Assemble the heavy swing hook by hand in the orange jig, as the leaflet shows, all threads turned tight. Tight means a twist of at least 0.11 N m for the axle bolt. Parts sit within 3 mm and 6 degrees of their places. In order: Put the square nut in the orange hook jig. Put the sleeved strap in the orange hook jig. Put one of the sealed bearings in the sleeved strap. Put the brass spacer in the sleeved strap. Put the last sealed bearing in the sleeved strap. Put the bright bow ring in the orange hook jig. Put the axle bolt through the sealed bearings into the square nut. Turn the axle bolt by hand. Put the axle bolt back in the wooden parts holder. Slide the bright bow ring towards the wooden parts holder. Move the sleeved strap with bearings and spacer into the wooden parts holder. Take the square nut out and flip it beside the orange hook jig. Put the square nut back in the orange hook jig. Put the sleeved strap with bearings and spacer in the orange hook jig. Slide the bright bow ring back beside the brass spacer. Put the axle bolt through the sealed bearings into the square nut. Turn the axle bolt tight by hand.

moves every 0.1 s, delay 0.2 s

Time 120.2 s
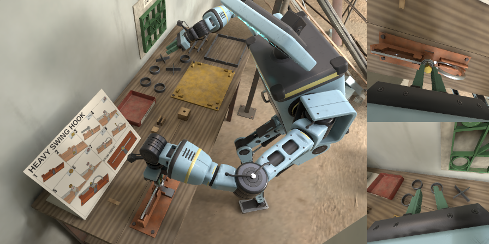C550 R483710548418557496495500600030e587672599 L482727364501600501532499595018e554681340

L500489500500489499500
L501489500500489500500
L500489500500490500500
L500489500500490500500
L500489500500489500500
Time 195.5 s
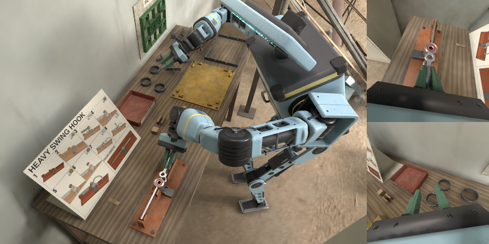C550 R477712518422557475469500595035e567677592 L488732378474570433407500537010e543662358

L496500490
L497500492
L498500494
L498500496
L499500498
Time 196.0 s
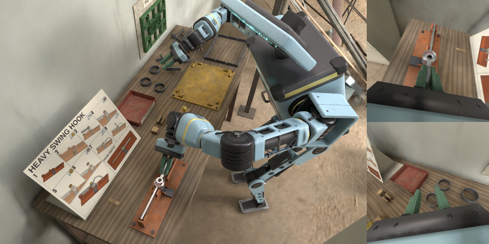C550 R477712518422557475469500595035e567677592 L485732372474570433407500537010e545662355

hold
L500500499
L500500500501500500520
hold
hold
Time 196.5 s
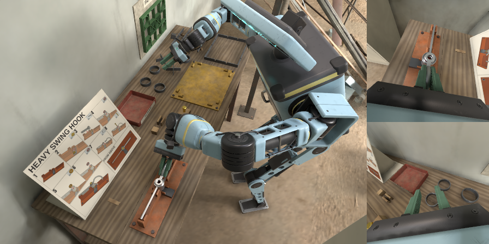C550 R477712518422557475469500595035e567677592 L485732371473570433407500537011e545662354

hold
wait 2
L501496503e499493504
L503490507e500491503
L506483515501501499500e500490503
L511479523502502498512
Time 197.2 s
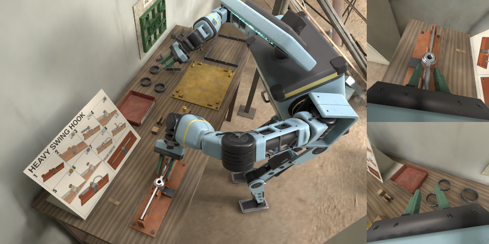C550 R477712518422557475469500595035e567676592 L485731371473570434407500537030e545661355

L515480534505504498500
L520486543508506496500
L523494547510507494500
L524500548512508493500
L523503550513508493500e496499510
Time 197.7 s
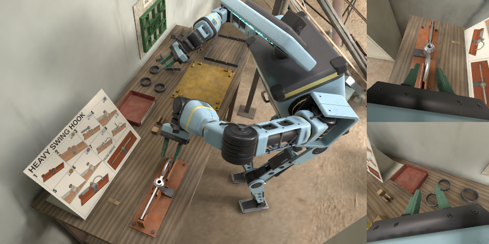C550 R477712518422557475469500595035e567677592 L492722387472576441410500543042e545656357

L522503551512509493500
L518503553512509492500
L514504553512509491500
L510503554512509491500
L507502554511509491500
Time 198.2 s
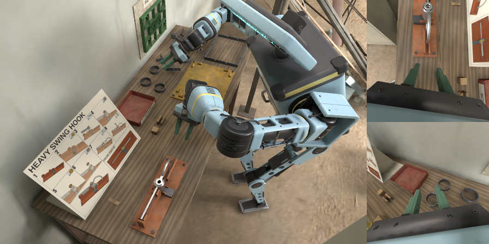C550 R477712518422557475469500595035e567676592 L504722415475590464418500557042e542656364

L503502555511509490500
L499501554510509490500
L498501553510508491500e494508535
L498502550509508491500
L498504541507507493500
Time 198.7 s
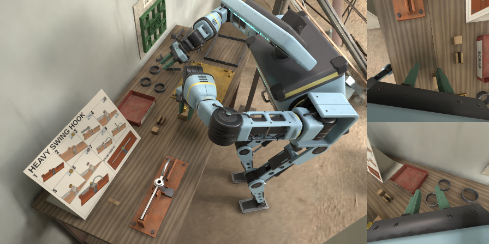C550 R477712518422557475469500595035e567676592 L507723445489599487429501571042e537663380

L499507529505505495500
L500510516503503497500
L500511507
L499507501501500500500
L499502500
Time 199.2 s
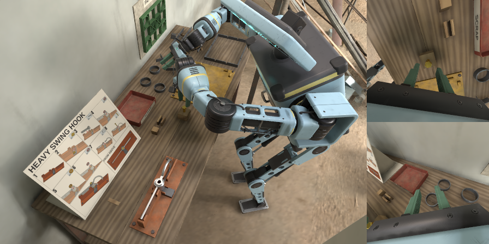C550 R477712518422557475469500595035e567676592 L506726464500600499438501578042e536668394

hold
hold
L501504500
L501508500
L501512499
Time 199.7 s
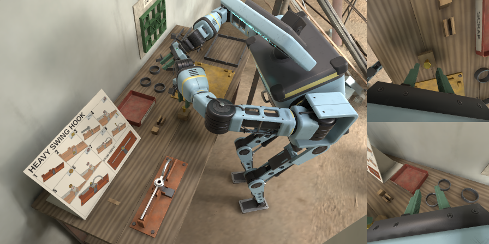C550 R477712518422557475469500595035e567677592 L506728465501600500438500578042e536669395

L501515500
L500514500500500501500
L500510500
hold
L500501500
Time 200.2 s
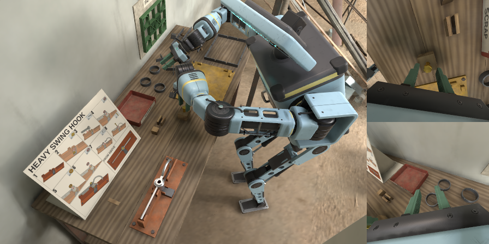C550 R477712518422557475469500595035e567677592 L506735465500600500438500578042e536672395

L500500500500500500460
L500500500500500500460
L500500500500500500460
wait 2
L500500500500500500471
hold
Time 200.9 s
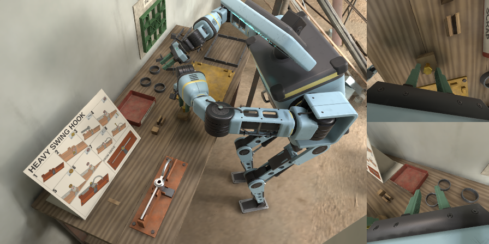C550 R477712518422557475469500595035e567677592 L506736465500600500438500578029e536673394

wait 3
L500495500
L500488500
L500477500
L500466499500499500500
L498457496500498500500
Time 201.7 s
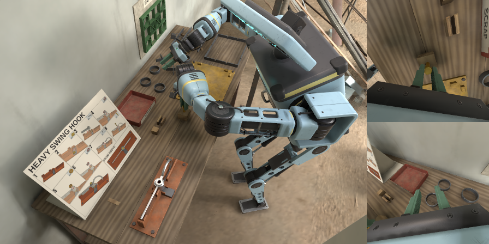C550 R477712518422557475469500595035e567677592 L506733465500600500438500578018e536672394

L495454491500496499500
L488460479500492499500
L483469467500487500500
L479483459500484500500
L478494456500483500500
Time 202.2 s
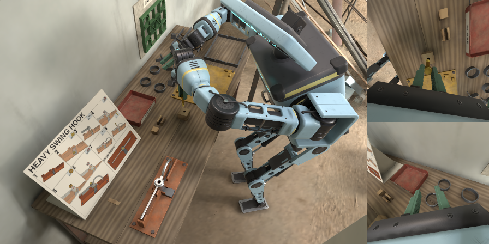C550 R477712518422557475469500595035e567676592 L503712460500600500432500573018e537661391

L477499454499482500500
L478500454499482500500
L480500454500482500500
L482500453500482500500
L484500452499482500500
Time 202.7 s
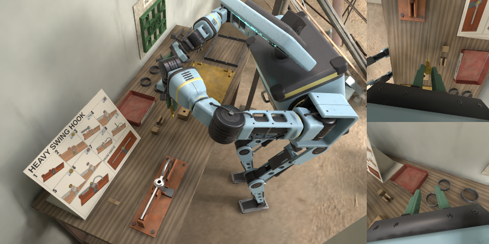C550 R477712518422557475469500595035e567677592 L492707436500600500412500548018e539659375

L487500452499482500500
L490500452500483500500
L492499451500483500500
L495500450500482500500
L497500449499482500500
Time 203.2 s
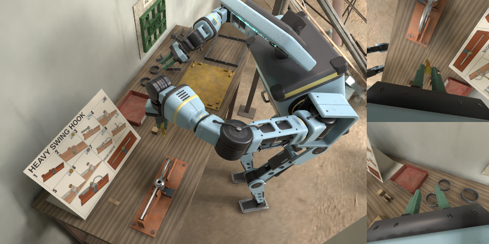C550 R477712518422557475469500595035e567677592 L484707409500600500401500515018e543660361

L498500449499482500500
L499499450500482500500
L500499451500483500500e516498477
L500501455500484500500e513497482
L500507464500487500500e510503486
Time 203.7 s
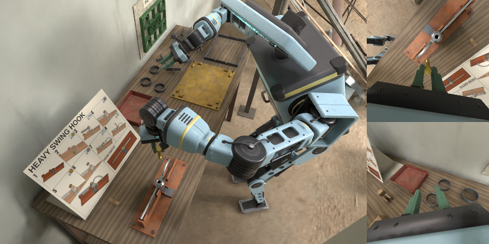C550 R477712518422557475469500595035e567677592 L482707381501600500402501480018e550660347

L500514475499492500500
L500515487499496500500
L500511496
L500507500
L500502500500500500500
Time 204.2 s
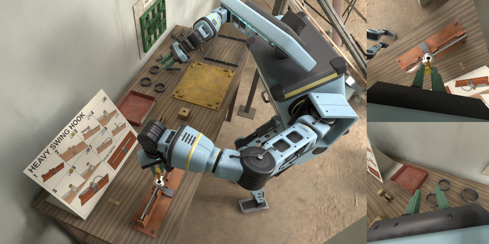C550 R477712518422557475469500595035e567677592 L482712364501600500408500461018e555662340

L500500500
hold
hold
L500502500500500501500
L499505500
L499507500501500501500
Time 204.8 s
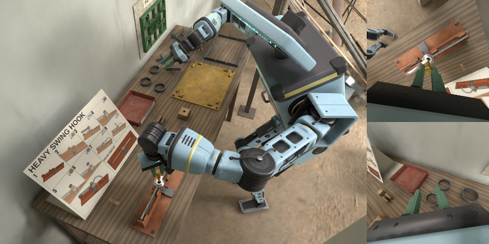C550 R477712518422557475469500595035e567677592 L482714364500600500408500461018e555663340

L499508500
L500509500
L500510500
L500512500
L500514500
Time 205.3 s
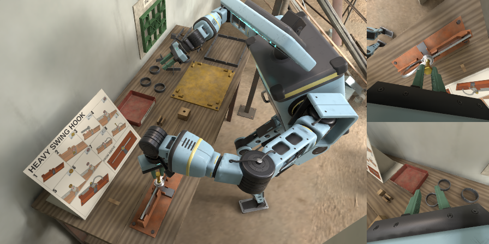C550 R477712518422557475469500595035e567677592 L482718363499600501408499461018e555665339

L500516500
L500515500
L500512500
L501509500
L500508500
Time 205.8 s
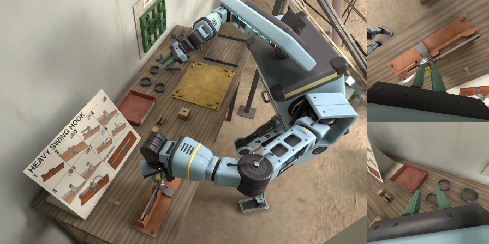C550 R477712518422557475469500595035e567677592 L482726363499600500408499461018e555669338

L500506500
L500503500
L500502500500503500500
L500502500500522500500
L500502500500542500500
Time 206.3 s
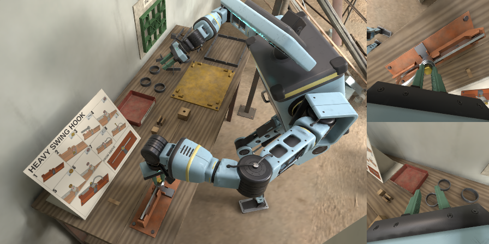C550 R477712518422557475469500595035e567677592 L482729363499600500408499461018e555670338

L500502500500551500500
L500502500500553499500
L500502500500553499500e500499501
L500502500500553500500
L500502500500553500500
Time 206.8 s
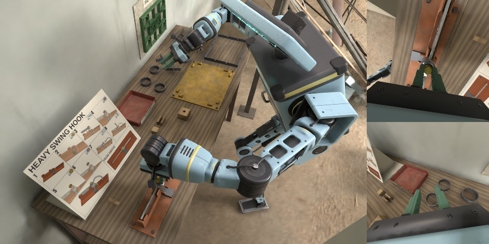C550 R477712518422557475469500595035e567677592 L482729363499600500409499540018e555671338

L500502500500552500500
L500502500500553500500
L500502500500553500500
L500502500500553500500
L500502500499552500500
